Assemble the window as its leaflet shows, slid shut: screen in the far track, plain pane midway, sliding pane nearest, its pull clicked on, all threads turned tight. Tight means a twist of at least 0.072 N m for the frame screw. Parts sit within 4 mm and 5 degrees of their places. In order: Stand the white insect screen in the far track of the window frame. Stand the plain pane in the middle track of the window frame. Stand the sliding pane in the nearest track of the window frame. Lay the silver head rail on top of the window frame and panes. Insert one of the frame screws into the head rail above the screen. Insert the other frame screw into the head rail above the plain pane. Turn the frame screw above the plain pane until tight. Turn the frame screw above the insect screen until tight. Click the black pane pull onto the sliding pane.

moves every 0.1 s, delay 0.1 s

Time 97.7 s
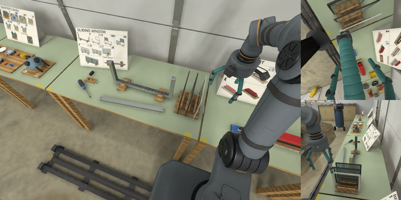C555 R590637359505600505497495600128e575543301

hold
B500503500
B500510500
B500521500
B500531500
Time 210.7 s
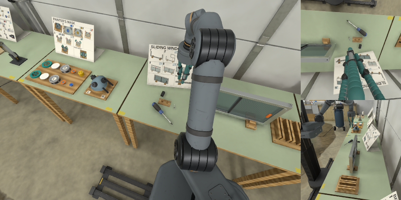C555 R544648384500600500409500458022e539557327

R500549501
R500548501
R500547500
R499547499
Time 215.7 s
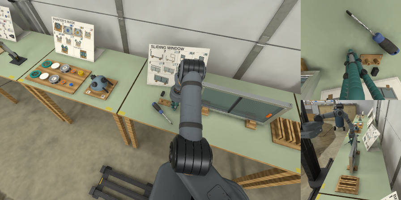C555 R544719384500600500410500457011e540597348

R500485500
R499471498499498500500
R495464492493491500500
R490464486486483499500
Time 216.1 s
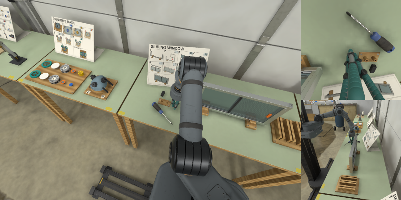C555 R544712383500600500410500456010e540592347

R487467484481476498500
R487471483478472496500
R491470484478471493500
R496467486478471491500
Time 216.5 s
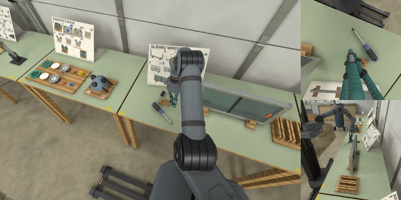C555 R538696376510596473433486427010e532589350

R503466491479471489500
R510466497481471486500
R516467502483471484500
R519468505484471482500
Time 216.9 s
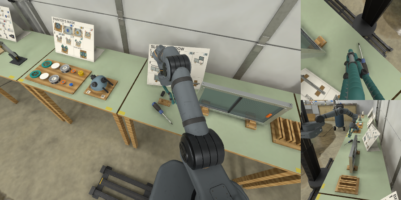C555 R541680374541581458467471410010e523599352

R521469507486471480500
R522470509488470479500
R523470511491470478500
R523470513494470477500
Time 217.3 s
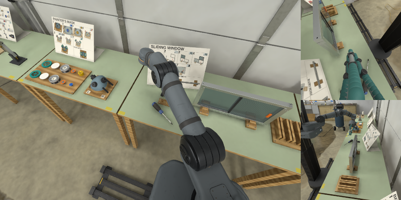C555 R549668377573560468494460409010e515601349

R523470514497470477500
R523472514499470477500
R525475515501470477500
R527480516503472479500
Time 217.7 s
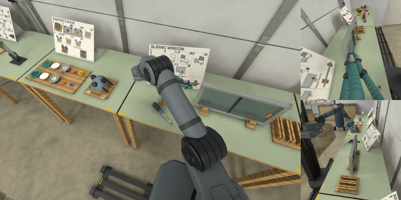C555 R561654384596525511523452415010e509589343

R530491516503482487500
R531501514501492494500
R525504510
R515504506
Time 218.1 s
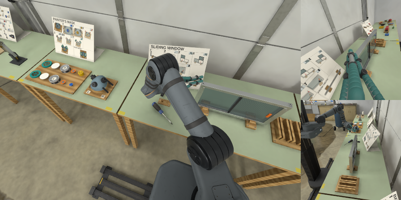C555 R574651390594508534533450420010e516590345

R507502502
hold
R501500500
hold
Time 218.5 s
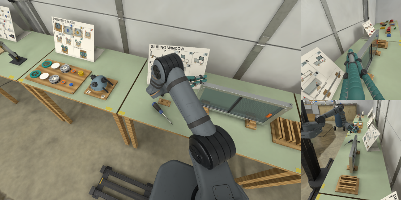C555 R577652391594508534534450420010e518590346

hold
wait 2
R501501500
R502502499
R503503498
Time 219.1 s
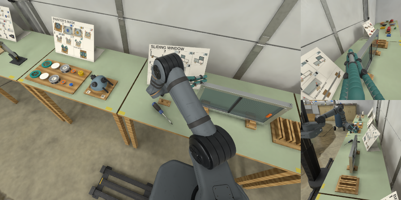C555 R577652391594509534534450420010e518591346

R502504498
R501504499
R500504500
R500504500
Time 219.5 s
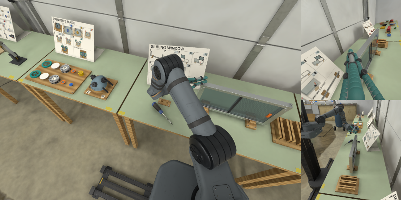C555 R578653391594508534533450420010e518592347

R500500500
hold
hold
hold
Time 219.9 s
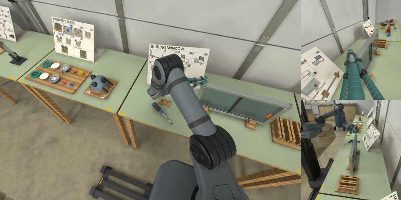C555 R578653390594508534534450420010e518592347

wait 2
R500500501
R499499501
hold
R499501500
R499503500
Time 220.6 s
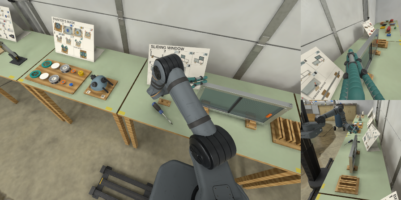C555 R578653391594509534534450420010e518592347

R499504500
R500504500
R500504500
R500505500
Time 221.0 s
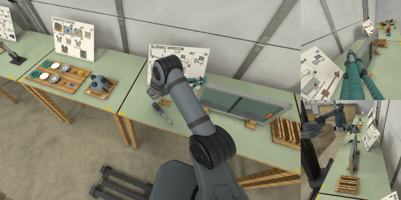C555 R577655391594508534533450420010e518593347

R500505500
R500504500
R500504500
R500504500
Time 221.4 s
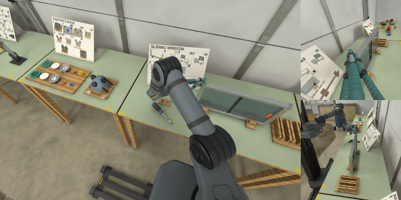C555 R577657391594508534533450420010e518595347

R500504500
R500504500
hold
hold
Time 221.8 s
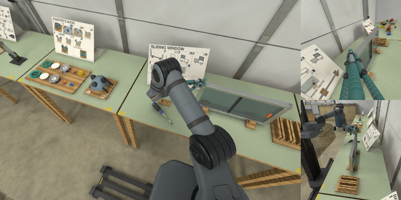C555 R577659391594508534534450420010e517597348

R500500500
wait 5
R500499500499500500510
R500498500499500500508
hold
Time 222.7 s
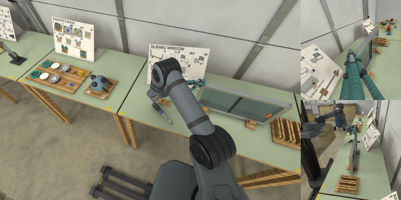C555 R577658391594509534534449421011e518596348

R499499500500500501500
R493496498498501505500
R488492495496502512500
R489488495493503522500
